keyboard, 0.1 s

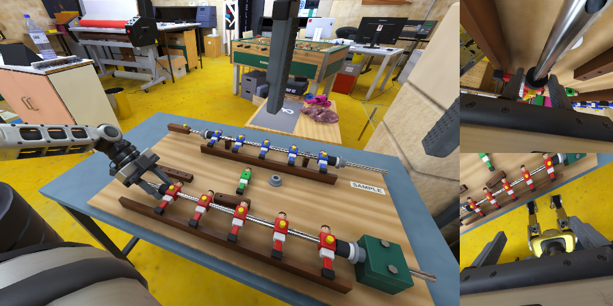R 96 67 134, 0 100 0, 84 0 -54, 110. L -200 420 346, 65 72 -25, 35 0 93, 43. Base. Head 33 39. Camera 485, 0 63 78, 100 0 0

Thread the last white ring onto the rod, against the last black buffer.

L> r8 z5
